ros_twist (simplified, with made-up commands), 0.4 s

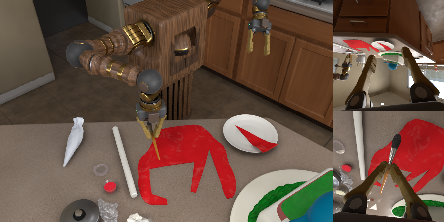R 436 -490 111, 0 -1 -100, 53 85 -1, 7. L 443 119 176, 45 -58 -68, 58 77 -27, 64. Camera 1001 -973 845, -54 53 -65, 71 71 -1

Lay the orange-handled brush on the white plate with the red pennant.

right_twist: {linear: {x: 0.099, y: 0.214, z: -0.009}, angular: {x: 0.00, y: 0.01, z: 0.45}}
right_gripper: {position: 0.005}
left_twist: {linear: {x: 0.000, y: 0.000, z: 0.000}, angular: {x: 0.00, y: 0.00, z: 0.00}}
left_gripper: {position: 0.064}
